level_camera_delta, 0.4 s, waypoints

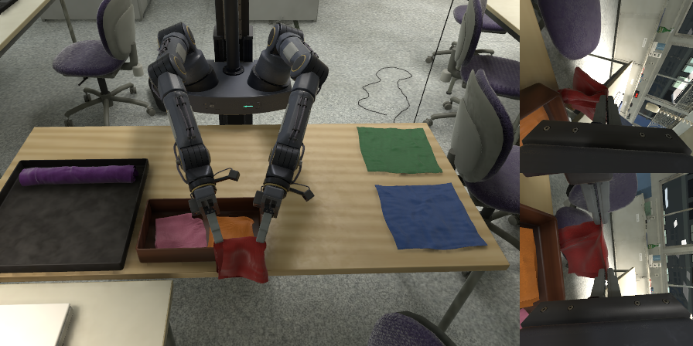R -94 791 634, 32 44 -84, 1 -89 -46, 4. L 12 792 636, -27 44 -86, 1 -89 -46, 2. Base. Camera 927, 1 67 74, 100 -1 0

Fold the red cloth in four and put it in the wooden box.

R483519541517500500502 L483518540518500501498 B500500500
